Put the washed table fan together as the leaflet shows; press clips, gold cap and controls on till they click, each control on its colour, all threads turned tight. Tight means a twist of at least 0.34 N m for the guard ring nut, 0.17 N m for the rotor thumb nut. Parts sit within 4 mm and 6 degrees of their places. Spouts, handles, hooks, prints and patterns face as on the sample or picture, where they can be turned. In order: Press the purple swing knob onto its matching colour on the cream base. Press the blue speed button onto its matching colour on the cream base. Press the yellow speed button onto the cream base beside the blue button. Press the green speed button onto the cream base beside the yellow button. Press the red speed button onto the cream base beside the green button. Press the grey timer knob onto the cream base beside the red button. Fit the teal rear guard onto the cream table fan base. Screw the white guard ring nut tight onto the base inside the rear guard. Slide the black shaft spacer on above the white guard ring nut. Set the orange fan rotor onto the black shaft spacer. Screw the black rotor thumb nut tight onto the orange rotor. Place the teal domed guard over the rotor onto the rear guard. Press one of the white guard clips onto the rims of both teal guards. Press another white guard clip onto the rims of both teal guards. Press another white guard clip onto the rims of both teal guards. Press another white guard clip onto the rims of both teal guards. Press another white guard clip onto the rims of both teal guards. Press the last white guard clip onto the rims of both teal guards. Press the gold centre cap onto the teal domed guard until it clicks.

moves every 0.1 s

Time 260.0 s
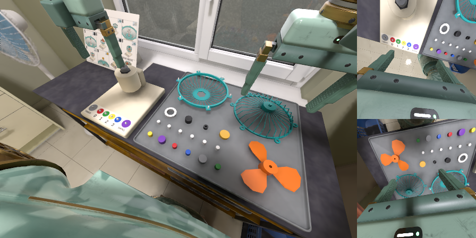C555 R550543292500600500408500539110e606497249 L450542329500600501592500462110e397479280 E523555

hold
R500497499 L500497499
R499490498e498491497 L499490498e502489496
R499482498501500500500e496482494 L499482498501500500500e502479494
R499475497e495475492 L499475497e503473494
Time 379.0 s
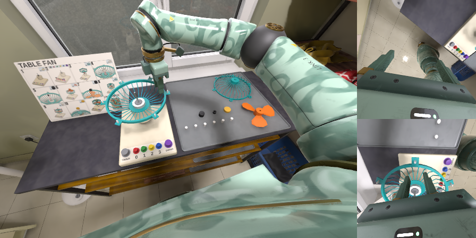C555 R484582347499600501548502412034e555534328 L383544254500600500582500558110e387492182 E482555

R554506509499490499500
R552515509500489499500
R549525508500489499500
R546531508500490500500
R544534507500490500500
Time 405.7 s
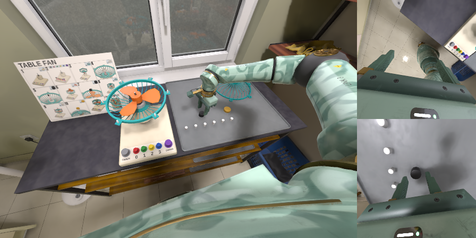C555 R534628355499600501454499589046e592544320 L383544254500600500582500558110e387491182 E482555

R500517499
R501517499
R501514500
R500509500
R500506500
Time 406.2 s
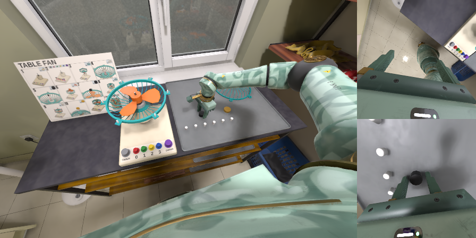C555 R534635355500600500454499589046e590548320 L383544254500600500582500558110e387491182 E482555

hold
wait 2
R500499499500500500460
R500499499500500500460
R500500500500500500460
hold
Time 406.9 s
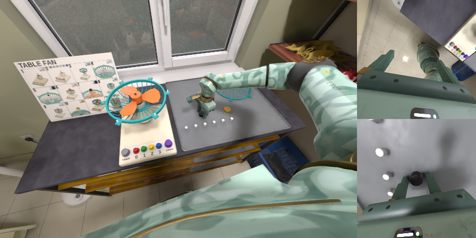C555 R534635355500600500454499589040e590549320 L383544254500600500582500558110e387491182 E482555

hold
R500499500500500500469
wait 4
R500494499
R500486499
R500474500
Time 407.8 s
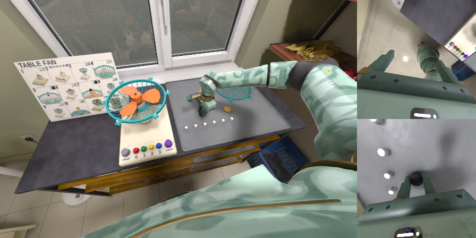C555 R534633354500600500454499589030e590547320 L383544254500600500582500558110e387491182 E482555

R500465500
R501459500
R501458499
R501458499
R500461500
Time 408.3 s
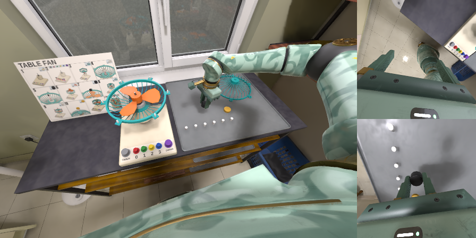C555 R534613354499600501454499589030e595537319 L383544254500600500582500558110e387491182 E482555

R500469500
R500480500
R500490500
hold
hold
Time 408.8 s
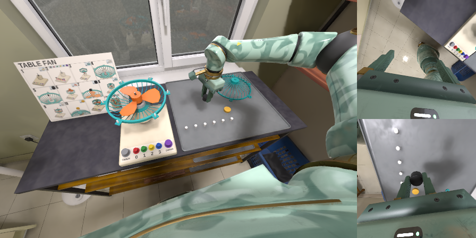C555 R534603354499600500454500589030e596533319 L383544254500600500582500558110e387491182 E482555

hold
B502499504
B506496518
B512493536
B518491552
B521489560
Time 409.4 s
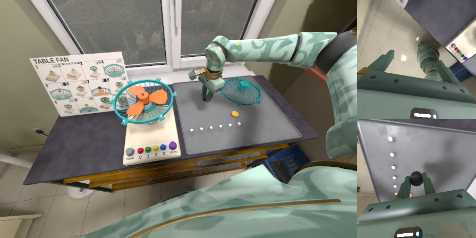C555 R534603354499600500454499589030e593533322 L383544254500600500582500558110e387491181 E482555

B521489561
B518490553
B513493538
B506496519
hold
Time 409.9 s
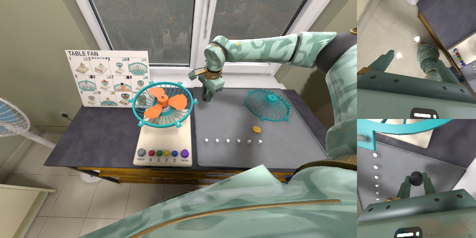C555 R534604354500600500454500589030e596533318 L383544254500600500582500558110e387491181 E482555

hold
hold
hold
hold
E487500
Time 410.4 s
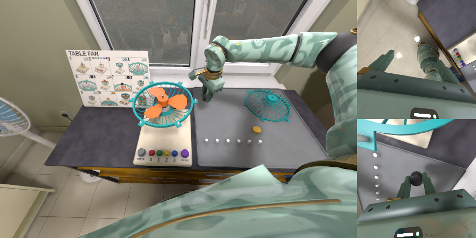C555 R534603354499600500454500589030e596533319 L383544254500600500582500558110e387491181 E482555

E465500
E443500
E438500
E454500
hold
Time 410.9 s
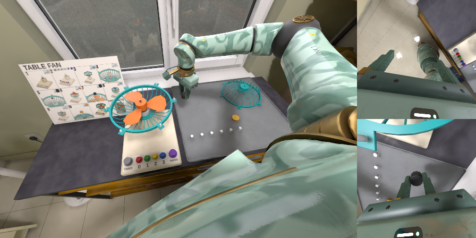C555 R505603359499600500435500576030e573533338 L381544227500600500566500575110e401491157 E468555

hold
hold
hold
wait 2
R499493499500498500500
R496486497500495500500
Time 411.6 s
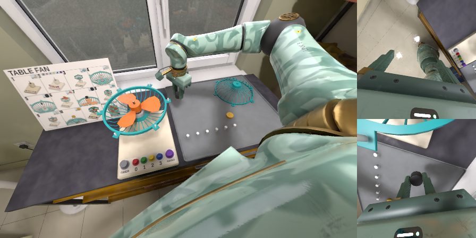C555 R501603359499600500431500573030e569532341 L382544222500600500564500577110e404491153 E466555

R492478494500491500500
R488474491500487500500
R486472490500484500500
R485474489500482500500
R484476488500482500500
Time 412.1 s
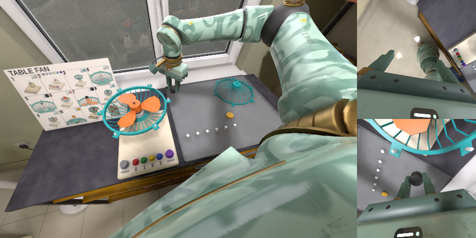C555 R495590355499600500416499554030e565526341 L382544222500600500564500577110e404491153 E466555

R483477487500482499500
R481480487500482500500
R479483486499482500500
R478487485500481500500
R476489484500481500500
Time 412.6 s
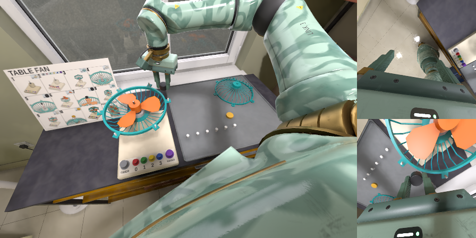C555 R484580348500600500403500524030e556519341 L382544222500600500564500577110e404491153 E466555

R475491483500482500500
R475492482500482500500
R476493482500482500500
R476493482500482501500
R475493483500482501500
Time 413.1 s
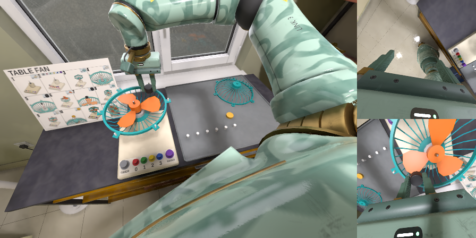C555 R472576339500600500400500491030e544516340 L382544222500600500564500577110e404491153 E466555

R475493483500482500500
R476493483500483500500
R478493484500484500500
R484494488500487501500
R489496492500491501500
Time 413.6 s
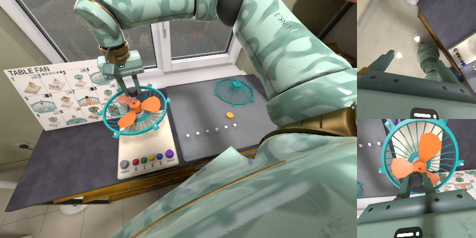C555 R460573331500600500407500462030e532513337 L382544222500600500564500577110e404491153 E466555

R494498496
R498499498500498500500
hold
hold
R500500500
hold
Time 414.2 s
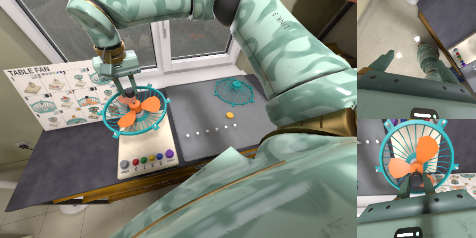C555 R458573330500600500409500458030e530513336 L382544222500600500564500577110e404491153 E466555

hold
hold
R501500500500498500500
R501502500500495500500
R500504499500490500500
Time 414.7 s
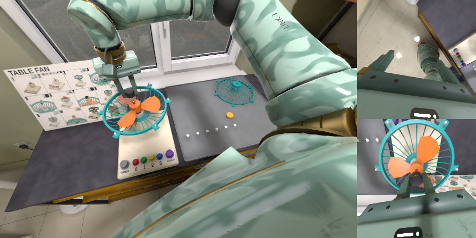C555 R458573330500600500411500454030e530513336 L382544222500600500564500577110e404491153 E466555

R500505499500486500500
R500506499500484500500
R500506500500484500500
R500506500500483500500
R500506500500483500500
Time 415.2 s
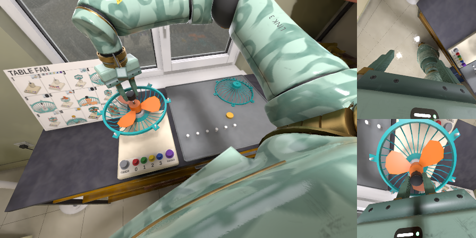C555 R458577330500600500429500430030e530514336 L382544222500600500564500577110e404491153 E466555

R500507499500484500500
R500507499500485500500
R501508499500488500500
R501509500500492500500
R501509500500496500500
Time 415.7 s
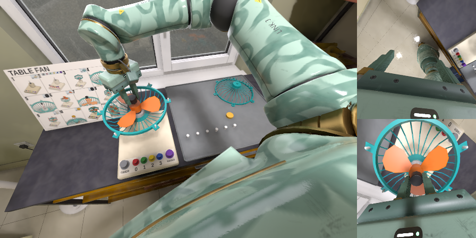C555 R458581330500600500445500417030e529516337 L382544222500600500564500577110e404491153 E466555

R500507500
R500505499
R500503499
hold
hold
R500503500501522500500
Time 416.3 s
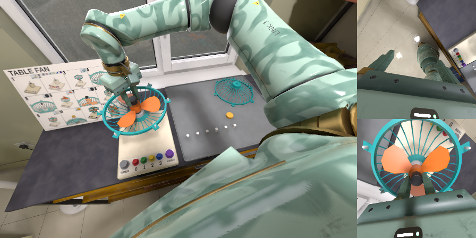C555 R458583330500600500445500416030e529517337 L382544222500600500564500577110e404491153 E466555

R500503500500544500500
R500503500500555500500
R500503499500555500500
R500503499500556500500
R500503499500556500500
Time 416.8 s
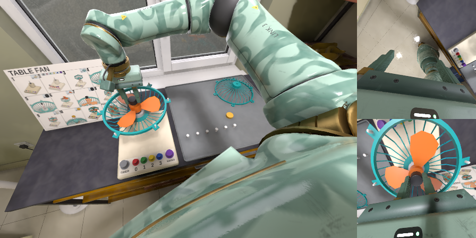C555 R458583330500600500401500489030e529519338 L382544222500600500564500577110e404491153 E466555

R500503499500555500500
R500503499500556500500
R500503499499556500500e499511502
R500502499499556500500
R500502499500556500500
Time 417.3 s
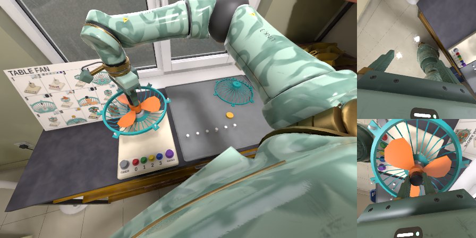C555 R458583330500600500436499577030e530523339 L382544222500600500564500577110e404491153 E466555

R500502499499555500500
R500502499499556500500
R500502500499556500500e500515502
R499502500499556500500
R499502500499556500500
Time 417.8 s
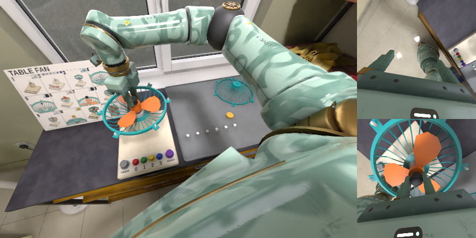C555 R458583330500600501528499596030e529528339 L382544222500600500564500577110e404491153 E466555

R499502500499556501500
R500502500499556501500
R500502500499556501500
R500502500499555501500
R500502500499556501500
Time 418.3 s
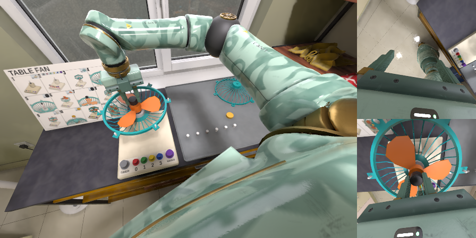C555 R458583330501600501596499530030e529533340 L382544222500600500564500577110e404491153 E466555

R500502500499556501500
R500502500500555501500
R500502500500556501500
R500502500500556501500
R500501500500556501500e499518499
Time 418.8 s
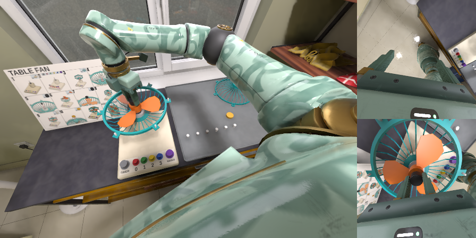C555 R458583330501600500577499436030e529538339 L382544222500600500564500577110e404491153 E466555

R500501500500555501500
R500501500501555501500e500511499
R500501500501556501500
R500501500501553501500
R500501500501534500500
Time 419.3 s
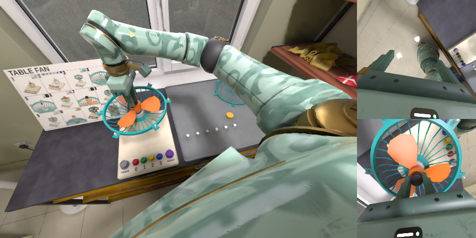C555 R458583330500600499491499400030e528545339 L382544222500600500564500577110e404491153 E466555

R500501500501514500500
hold
hold
hold
R501500500501500500514
hold
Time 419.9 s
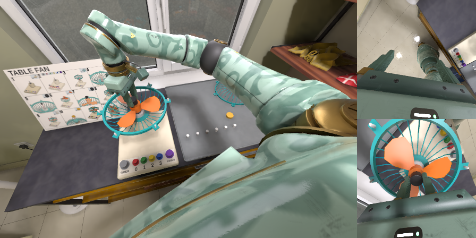C555 R458583330500600499479499402032e528546338 L382544222500600500564500577110e404491153 E466555

hold
R500499500
R500499500501496500500
R500499500500477500500
R500499500500456500500
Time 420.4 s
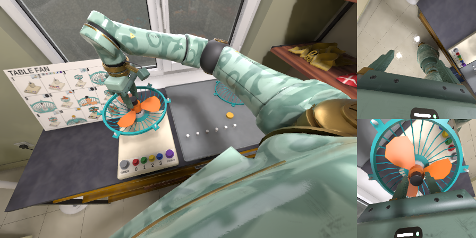C555 R458583330500600500492500400044e528545339 L382544222500600500564500577110e404491153 E466555

R500499500500445500500
R501500499500443500500
R501500499500443501500
R500499500500443501500
R500499500500443500500
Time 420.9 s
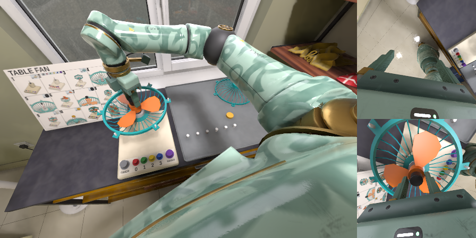C555 R458583330500600500580500440044e529537339 L382544222500600500564500577110e404491153 E466555

R500499500501443500500
R500500499500443500500
R501499500500443500500
R501499500500443500500
R500500500500443501500
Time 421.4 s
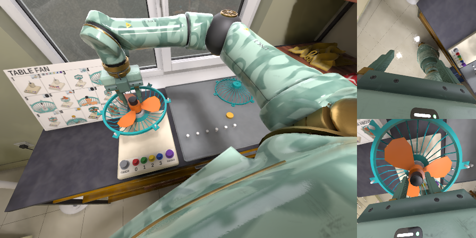C555 R458583330500600500593500538044e529530339 L382544222500600500564500577110e404491153 E466555

R500500499500443501500
R501499499500443500500
R501499500500443500500
R500500500500443500500
R500500500500443500500e500495499
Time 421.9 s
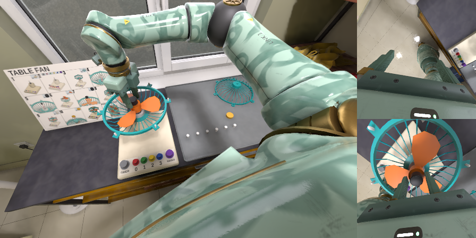C555 R458583330500600500516500599044e530525339 L382544222500600500564500577110e404491153 E466555

R500499500500443500500
R500499500500443500500
R500499499500442501500
R500500499500443501500
R501500500500443500500
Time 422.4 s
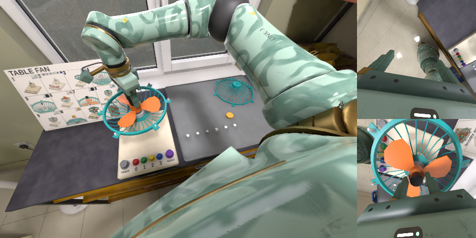C555 R458583330500600500424500564044e529522338 L382545222500600500564500577110e404492153 E466555

R501499500500443500500
R500499500500443500500
R500499499500443500500
R500500499500443500500
R501500500500442500500
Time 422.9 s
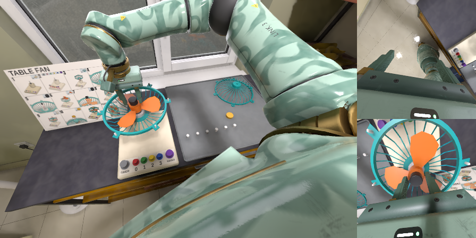C555 R458583330500600500405500468044e529518337 L382545222500600500564500577110e404492153 E466555

R501500500500446500500
R500499500500466500500
R500499500500487500500
hold
R501500500500500500460
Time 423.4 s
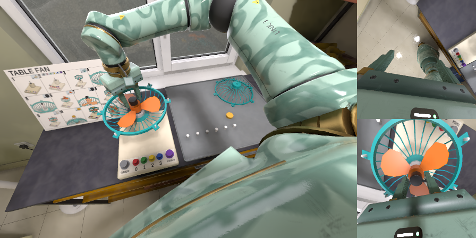C555 R458583330500600500433500425044e529516337 L381545222500600500564500577110e404492153 E466555

R500499500500500500460
R500499500500500500460
hold
R501500499500501501460
R501500499500500501490
R501500499500500500490
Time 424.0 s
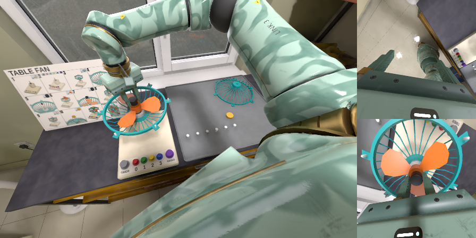C555 R458583330500600500433500426030e529516337 L382545222500600500564500577110e404492153 E466555

R500501499500500500490
R500502499500504500500
R500502499500522500500
R501502499500542500500
R501502499500553500500
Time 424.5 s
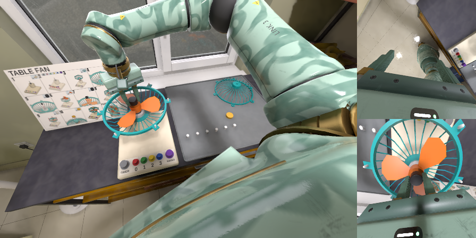C555 R458583330500600500414500448030e529517337 L381545222500600500564500577110e404492153 E466555

R500502499500555500500e501511503
R500502499500556500500
R500502499500556500500
R500502499500556500500
R500501499499555500500
